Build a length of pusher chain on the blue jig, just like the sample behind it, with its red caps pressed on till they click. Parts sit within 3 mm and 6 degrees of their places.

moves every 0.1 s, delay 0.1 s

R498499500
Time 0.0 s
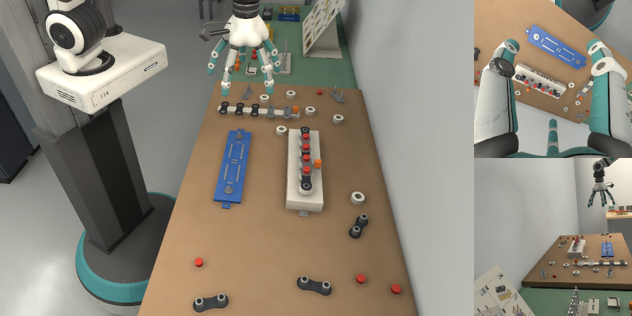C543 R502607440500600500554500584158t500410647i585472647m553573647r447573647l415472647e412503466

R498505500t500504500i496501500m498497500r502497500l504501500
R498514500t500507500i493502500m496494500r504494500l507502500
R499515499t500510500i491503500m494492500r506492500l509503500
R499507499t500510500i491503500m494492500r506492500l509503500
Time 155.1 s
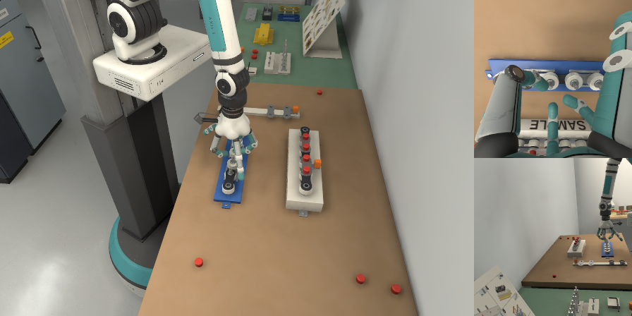C543 R493674442499600500585501552034t500475633i613463629m515520633r485520633l387464629e466515460

R501500520501482500500
R501500520500482500500
R501499519500481500500
R502499519501481500500
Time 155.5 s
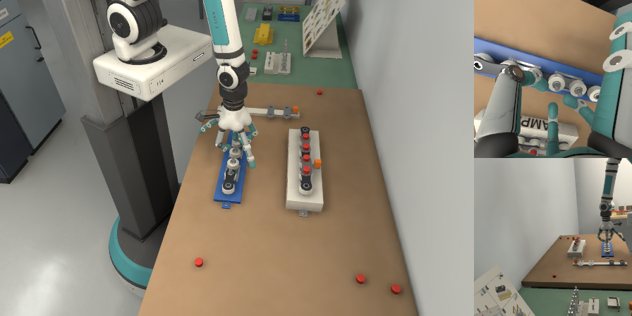C543 R494674451499600500568500573034t500475633i613463629m515520633r485520633l387464629e467514465

R504499518501482499500
R506499518500482499500
R506499518500482500500
R506499518500482500500
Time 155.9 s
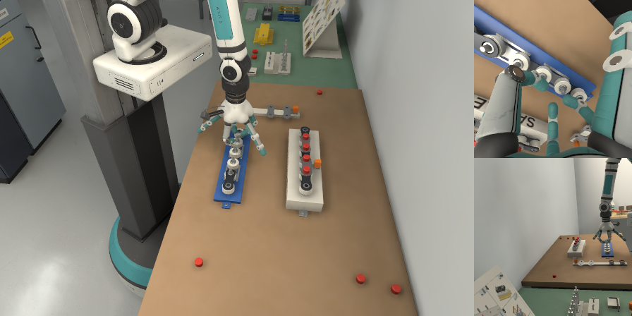C543 R496674459500600500545500590034t500475633i613463629m515520633r485520633l387464629e469513470

R506499518501482500500
R505499519501481499500
R504499520500481499500
R504499520500482500500
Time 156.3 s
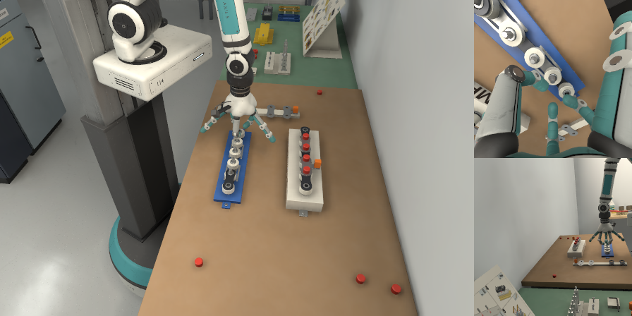C543 R499674468500600500514500599034t500475633i613463629m515520633r485520633l387464629e471513476

R503500520501482500500
R503500520501482500500
R502500521500482500500
R502500521500481499500
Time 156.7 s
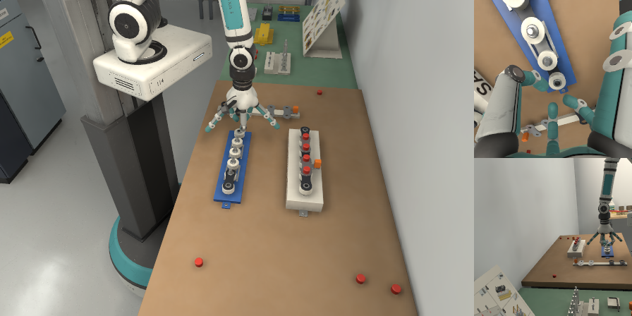C543 R501674476499600500490500599034t500475633i613463629m515520633r485520633l387464629e472513480

R501500521501481499500
R500500521501482500500
R499500521501482500500
R499500521500482500500
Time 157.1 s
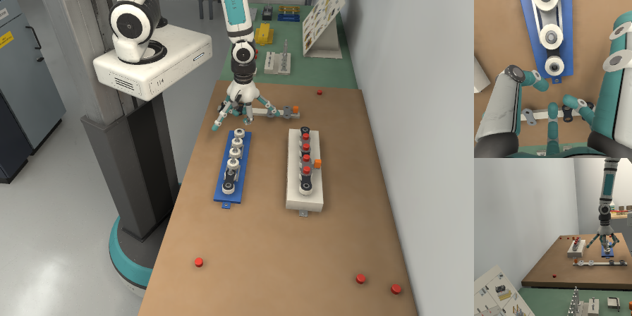C543 R501674486499600500462500593034t500475633i613463629m515520633r485520633l387464629e473514486

R498500521500482500500
R497500521501482500500
R497500520501481500500
R496500520501481500500
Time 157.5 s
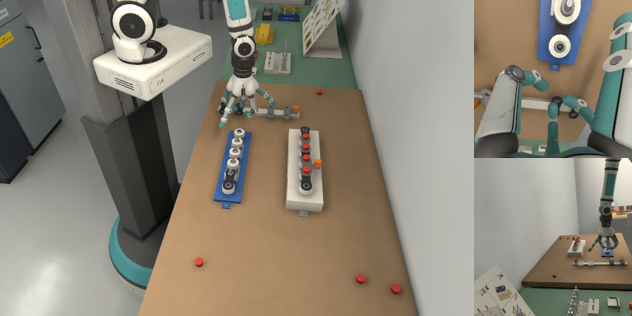C543 R501674495499600500438500579034t500475633i613463629m515520633r485520633l387464629e473514492

R496500520501482499500
R495500519500482499500
R495500519500482500500
R495500519501482500500
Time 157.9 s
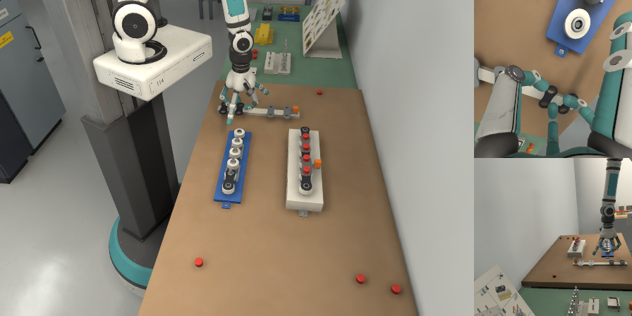C543 R500675504500600500419500558034t500475633i613463629m515520633r485520633l387464629e472514498

R497502519501482500500
R498504517500483500500
R499503510500489500500
R499501503
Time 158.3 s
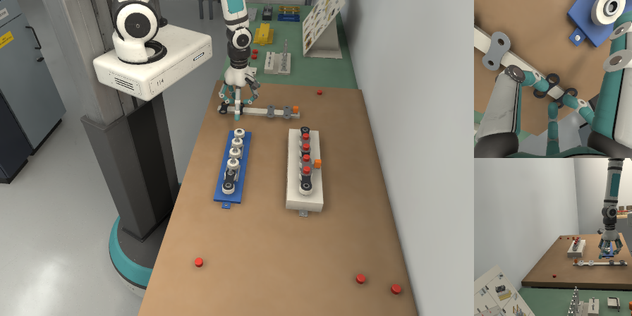C543 R498676512500600500406500534034t500475633i613463629m515520633r485520633l387464629e472515503

hold
hold
hold
hold
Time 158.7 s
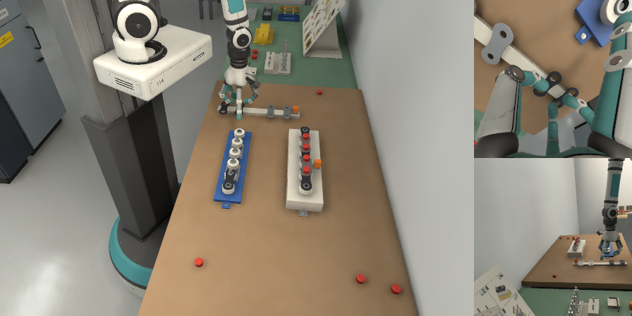C543 R498676513500600500405500531034t500475633i613463629m515520633r485520633l387464629e473515504

R499503506500493500500
R498506513500487500500
R499508513500488500500
R500507509500492499500
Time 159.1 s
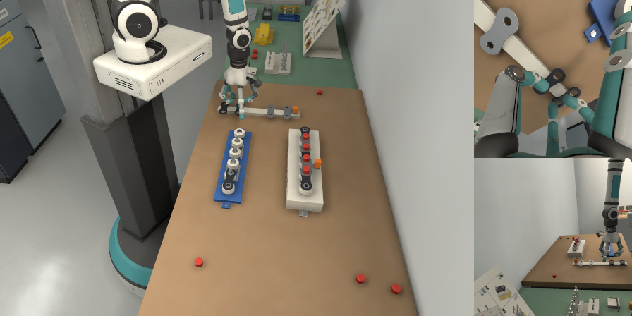C543 R498678517499600500402499519034t500475633i613463629m515520633r485520633l387464629e474517506

R499504503
R499501500501499500500
hold
R499499500500500500500
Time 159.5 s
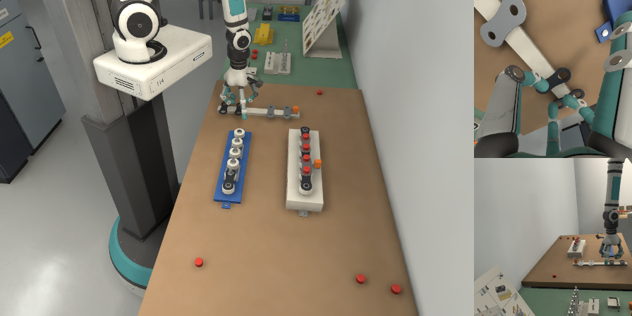C543 R498680518500600500401500514034t500475633i613463629m515520633r485520633l387464629e476518508

hold
hold
R499510498
R499520497
